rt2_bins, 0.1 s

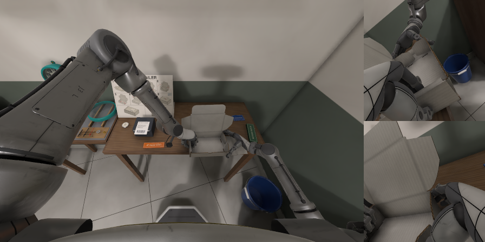R 515 -247 835, -3 88 -47, 100 3 0, 104, tips 6 -30 123, 25 130 123, 7 131 124, -11 130 120. L 500 -47 831, 1 -7 -100, -13 99 -7, 4, tips 17 -42 132, 24 -61 134, 7 -63 134, -11 -66 130. Base. Head 0 49. Camera 133 -2 1478, 66 0 -75, 0 -100 0

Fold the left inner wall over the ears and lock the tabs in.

0 128 128 128 128 128 128 0 128 128 128 128 128 128 128 128 128 128 128 128 128 128 129 128 128 128 255 128 127 128 128 129 128 128 128 128 128 128 128 128 128 128 128 128
